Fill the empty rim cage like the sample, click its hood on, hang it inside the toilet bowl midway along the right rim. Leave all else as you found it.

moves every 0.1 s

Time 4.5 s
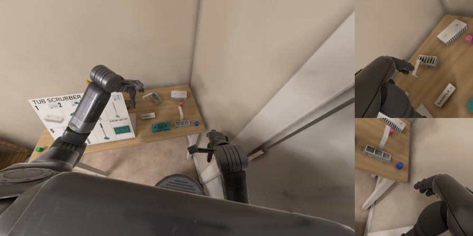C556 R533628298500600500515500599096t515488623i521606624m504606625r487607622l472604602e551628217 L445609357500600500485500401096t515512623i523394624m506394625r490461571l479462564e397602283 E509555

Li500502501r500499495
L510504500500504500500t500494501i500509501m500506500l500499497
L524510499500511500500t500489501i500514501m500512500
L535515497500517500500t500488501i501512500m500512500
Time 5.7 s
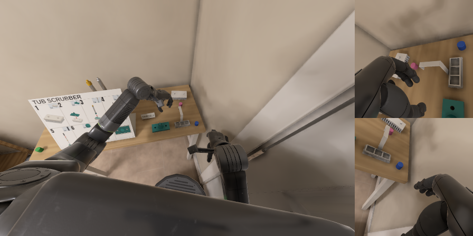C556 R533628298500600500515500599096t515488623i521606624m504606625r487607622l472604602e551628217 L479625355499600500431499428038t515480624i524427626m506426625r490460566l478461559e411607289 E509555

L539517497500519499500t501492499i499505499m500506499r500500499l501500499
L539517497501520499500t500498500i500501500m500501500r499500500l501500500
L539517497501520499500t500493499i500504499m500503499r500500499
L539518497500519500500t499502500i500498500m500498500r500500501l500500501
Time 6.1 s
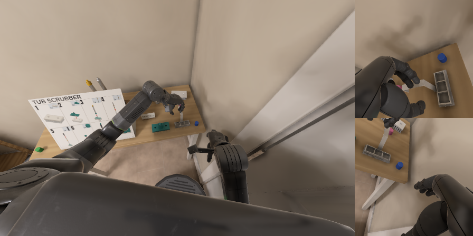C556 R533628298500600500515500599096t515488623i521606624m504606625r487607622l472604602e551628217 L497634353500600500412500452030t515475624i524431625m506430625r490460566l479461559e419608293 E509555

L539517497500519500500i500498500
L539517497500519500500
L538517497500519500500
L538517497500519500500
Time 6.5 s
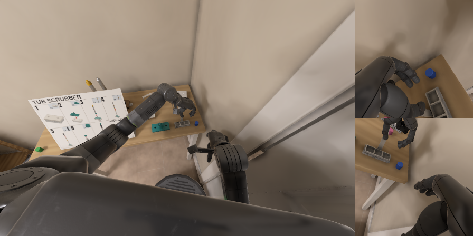C556 R533628298500600500515500599096t515488623i521606624m504606625r487607622l472604602e550628217 L512641352499600500403499477035t515478624i524428625m506428625r490460567l479461560e431607298 E509555

L538517497500520499500
L537516497500519499500
L534515497500517500500
R500499500 L525511497501512500500
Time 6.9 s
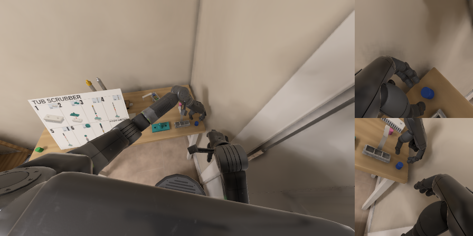C556 R533628298500600500515500599096t515488623i521606624m504606625r487607622l472604602e550628217 L526648351499600500400499502035t515478624i524428625m506428625r490460567l479461560e445604303 E509555

hold
hold
hold
L499499500
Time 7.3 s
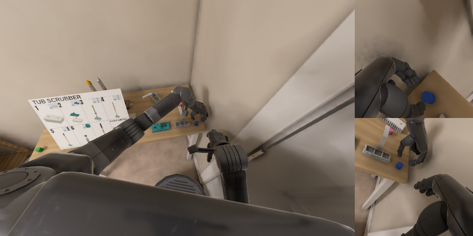C556 R533628298500600500515500599096t515488623i521606624m504606625r487607622l472604602e550628217 L528648351500600500400500505035t515478624i524428625m506428625r490460567l479461560e448603303 E509555

hold
hold
L500506500
L500517501499501500500
L500523500
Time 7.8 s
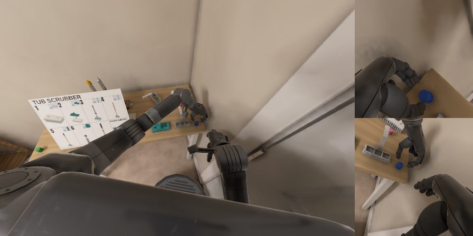C556 R533628298500600500515500599096t515488623i521606624m504606625r487607622l472604602e550628217 L528653351500600500400500506035t515478624i524428625m506428625r490460567l479461560e449603303 E509555

L500521500
L500517500
L500512500
L500506500
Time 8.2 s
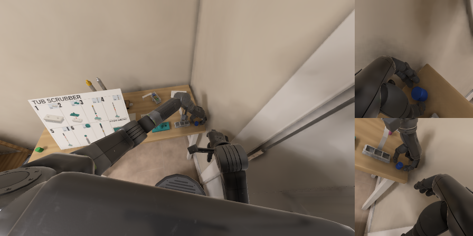C556 R533628298500600500515500599096t515488623i521606624m504606625r487607622l472604602e550628217 L528659351500600499400500506035t515478624i524428625m506428625r490460567l479461560e451604302 E509555

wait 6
L499499500
hold
hold
hold
Lt500497500i500503500m500503500
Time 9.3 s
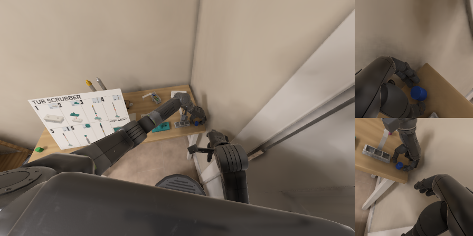C556 R533628298500600500515500599096t515488623i521606624m504606625r487607622l472604602e550628217 L528659351500600500400500506035t515478624i524428625m506428625r490460567l479461560e451604301 E509555

Lt500496500i500504500m500504500
Lt500496500i500504500m500504500
Lt500496500i500504500m500504500
Li500504500m500504500
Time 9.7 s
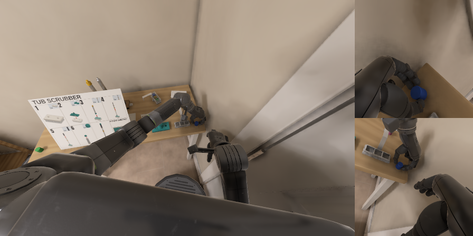C556 R533628298500600500515500599096t515488623i521606624m504606625r487607622l472604602e550628217 L528659351500600500400500506025t515473624i524433625m506433625r490460567l479461560e451604301 E509555

Lt500497500i500504500m500504500
Lt500497500i500504500m500504500
Lt500501500i500502500m500504500
Lt500501500m500499500
Lt501494499i500502499m500501499r500500499l500500499
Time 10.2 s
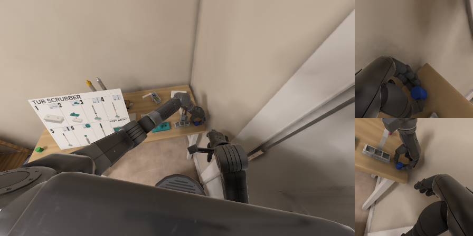C556 R533628298500600500515500599096t515488623i521606624m504606625r487607622l472604602e550628217 L528659351500600500400500506021t515473624i524436625m506437625r490460567l479461560e451604301 E509555

Lt501487497i499505499m500504498r500500497l500500497
Lt501485496i499506498m500506498l501500497
L500496500i499507498r500500497
L500486500500499500500i499508498m500507498r500500497l501499498
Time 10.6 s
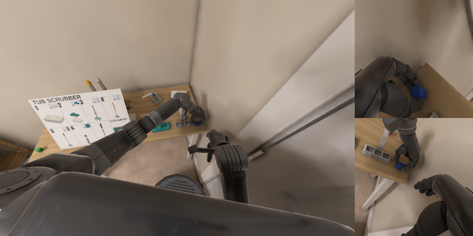C556 R533628298500600500515500599096t515488623i521606624m504606625r487607622l472604602e550628217 L528659351500600499400500506018t515470624i524437625m506438625r490460564l479461557e451604301 E509555

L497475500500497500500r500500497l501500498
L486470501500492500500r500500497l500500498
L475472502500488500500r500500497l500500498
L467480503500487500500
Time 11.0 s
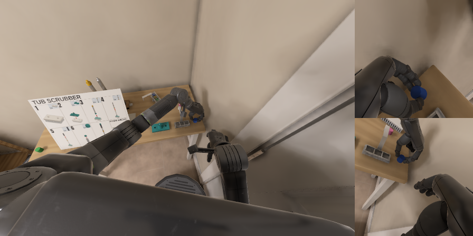C556 R533628298500600500515500599096t515488623i521606624m504606625r487607622l472604602e550628217 L523649352500600500400500496018t515470624i524437626m507438625r490460560l479460554e443605301 E509555

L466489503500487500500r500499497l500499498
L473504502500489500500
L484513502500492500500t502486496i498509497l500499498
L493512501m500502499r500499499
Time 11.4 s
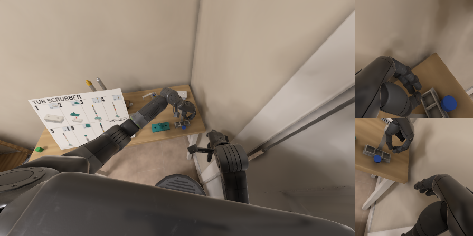C556 R533628298500600500515500599096t515488623i521606624m504606625r487607622l472604602e551628217 L513648353500600500402500482000t516459621i523444624m506444623r490459557l479459552e434608298 E509555

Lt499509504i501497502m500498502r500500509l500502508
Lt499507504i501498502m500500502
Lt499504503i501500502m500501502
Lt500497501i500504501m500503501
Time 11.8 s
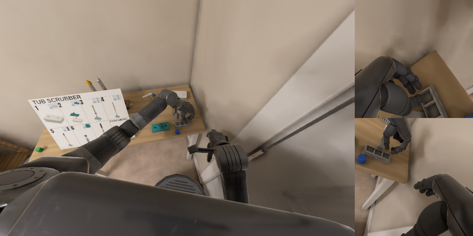C556 R533628298500600500515500599096t515488623i521606624m504606625r487607622l472604602e550628217 L512650353500600500402500480006t515464624i523443625m506444625r490460566l478461559e433608297 E509555

Lt500495500i500505500m500504500
L499499499t500501500i500501500m500497500
L492498491t500508500i500491500m500490500
L482498481500501500500t500514500i500485500m500485500
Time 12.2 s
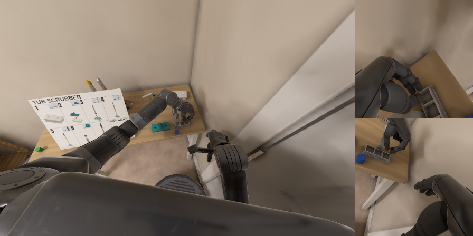C556 R533628298500600500515500599096t515488623i521606624m504606625r487607622l472604602e550628217 L511650352500600500402500480006t515464624i524444626m506442625r490459566l478461560e432609296 E509555

L474497472500502500500t500515500i500485500m500486500
L470496467500503500500t500510500
L471496468
L475497473499502500500
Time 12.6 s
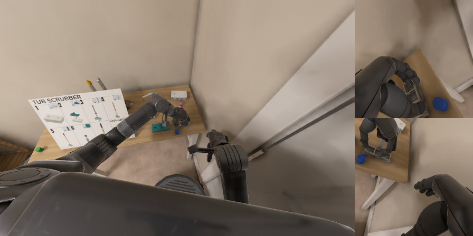C556 R533628298500600500515500599096t515488623i521606624m504606625r487607622l472604602e550628217 L501649341500600500402500483034t515478624i524429626m506429625r490459566l478461560e418611288 E509555

L485498483
hold
hold
hold
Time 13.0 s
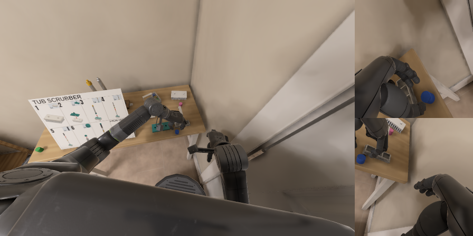C556 R533628298500600500515500599096t515488623i521606624m504606625r487607622l472604602e551628217 L496648335500600500401500484035t515478624i524429626m506428625r490459566l478461560e414611285 E509555

hold
hold
hold
L501500501
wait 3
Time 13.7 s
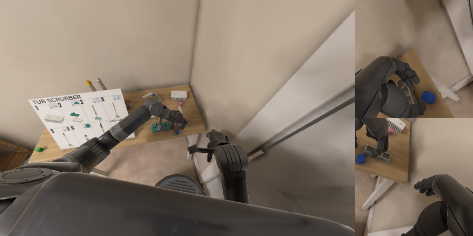C556 R533628298500600500515500599096t515488623i521606624m504606625r487607622l472604602e550628217 L496648336500600500401500484035t515478624i524429626m506428625r490459566l478461560e414611286 E509555

L501510500501500500500
L501520500
L500525500
L500520500
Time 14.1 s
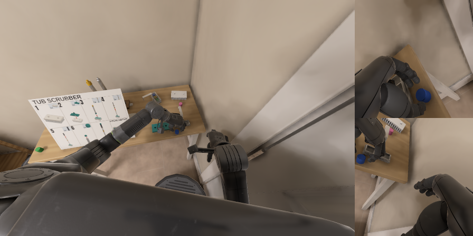C556 R533628298500600500515500599096t515488623i521606624m504606625r487607622l472604602e550628217 L496656336500600500401500484035t515478624i524429626m506428625r490459566l478461560e415613284 E509555

L501515500
L501510500
hold
hold
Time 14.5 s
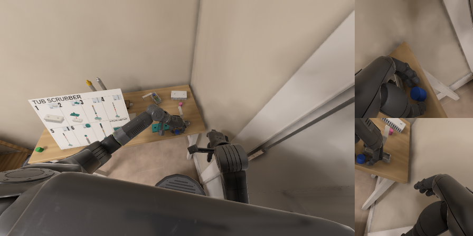C556 R533628298500600500515500599096t515488623i521606624m504606625r487607622l472604602e550628217 L496659336500600500401500484035t515478624i524429626m506428625r490459566l478461560e415614283 E509555

hold
Lt500496500i500504500m500502500
L500500500t500493500i500507500m500505500
hold
Lt500495500i500507499m500505500
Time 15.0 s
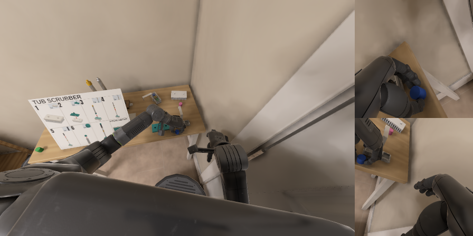C556 R533628298500600500515500599096t515488623i521606624m504606625r487607622l472604602e550628217 L496659336500600500401500484023t515472625i524435626m506433625r490459566l478461560e415614283 E509555

Lt500496500i500507500m500505500
Lt500501500i500501500m500505500
Lm500505500
Lt500495499i499504499m500501500
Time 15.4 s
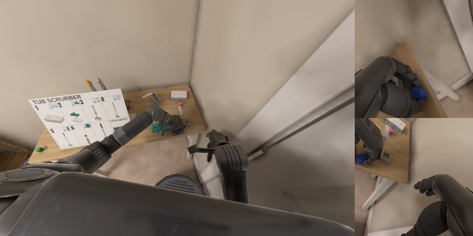C556 R533628298500600500515500599096t515488623i521606624m504606625r487607622l472604602e550628217 L496659336500600500401500484021t515473625i524437626m506437626r490459566l478461560e415614283 E509555

Lt501488498i499507499m500501499r500500498l501500498
Lt501488497r500500497
L501497501t501488497i499507498m500503498l501499497
L502485502i499508497m500505498r500500497
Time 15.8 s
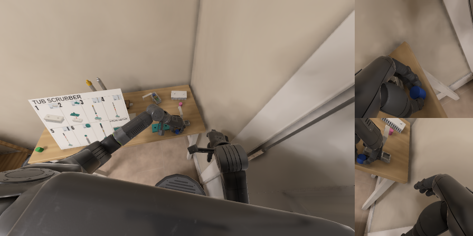C556 R533628298500600500515500599096t515488623i521606624m504606625r487607622l472604602e551628217 L496659336500600500401500484018t514470624i524438626m506436625r490459563l479461557e415613283 E509555

L505472505r500500497l501500497
L514469515500499500500r500500497l500500498
L525474526500498500500t502488497r500500497l500500498
L532482533499497500500l500500498
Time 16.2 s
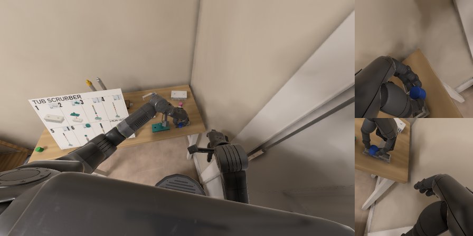C556 R533628298500600500515500599096t515488623i521606624m504606625r487607622l472604602e551628217 L503648343500600500402500482018t514471625i524439626m507437625r491459559l479460554e420611290 E509555

L533490534r499499497l500499498
L526504527500498500500t503487496i498508497m499505498l500499498
L517513518t503485496i498509497m499506498
L507512508r500499499l500499499
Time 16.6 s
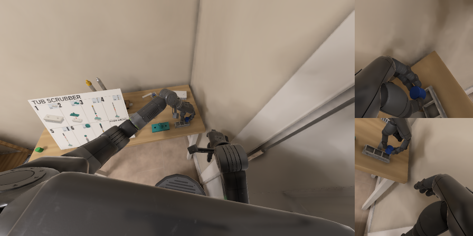C556 R533628298500600500515500599096t515488623i521606624m504606625r487607622l472604602e550628217 L511649352500600499402500480018t515470624i524438626m506437625r490459557l479459552e432608297 E509555

Ll500499499
L500501500r500499499
hold
hold
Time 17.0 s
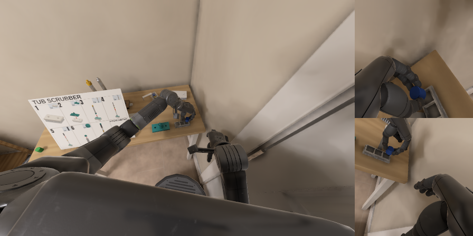C556 R533628298500600500515500599096t515488623i521606624m504606625r487607622l472604602e550628217 L512650353500600500402500480018t515470624i524438626m506437625r490458556l478458551e433608297 E509555

L500506499
L499513498
L499516498
L499513499
